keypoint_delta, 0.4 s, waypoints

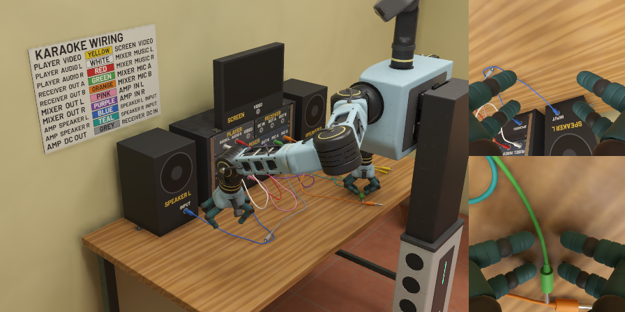R 466 1018 1878, 0 100 1, 99 0 -11, 22, tips 19 -18 109, 19 20 109, -19 19 109, -19 -18 109. L -31 823 1371, -9 95 29, -95 0 -30, 57, tips 19 36 119, 19 -37 119, -19 -37 119, -19 37 119. Base. Camera 1015, 0 41 91, 100 1 0

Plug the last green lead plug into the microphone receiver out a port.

R501510499513500499484500503t500508500i500492500m500494500r500506500 L500500499500500501500500501t500501500i500500500m500500500r500500500 B500500500
